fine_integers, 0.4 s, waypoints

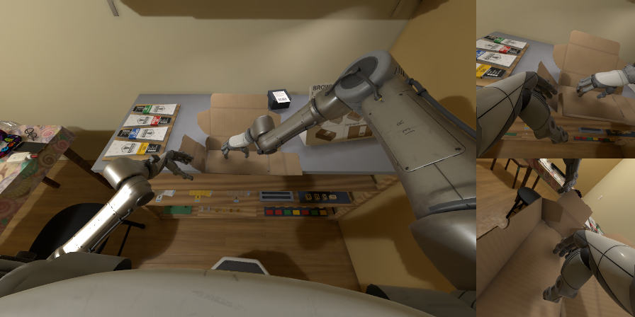R 627 61 848, 12 1 -99, 1 100 1, 81, tips 11 2 134, 26 98 136, 6 101 135, -11 102 131. L 480 231 943, 14 -70 -70, -93 -34 15, 83, tips 11 -2 134, 25 -101 135, 7 -100 135, -12 -102 131. Base. Head 5 53. Camera 130 9 1491, 60 5 -80, 9 -100 0
62683,6123,84810,189,30256,155,8082,1073,247,13368,2605,9771,13603,636,10127,13535,-1130,10189,13137,48033,23085,94332,20717,-13582,7248,8281,1059,-188,13416,2462,-10140,13545,680,-10038,13513,-1165,-10155,13125,0,0,0,891,9206

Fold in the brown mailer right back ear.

61678,4909,91945,809,30247,712,10370,851,-1042,13276,2531,11200,13523,637,11280,13536,-1132,11349,13141,52727,20284,98176,20944,-15906,6771,7703,1096,-465,13418,2456,-9844,13556,679,-9769,13514,-1167,-9986,13126,6,-4,3,914,9198
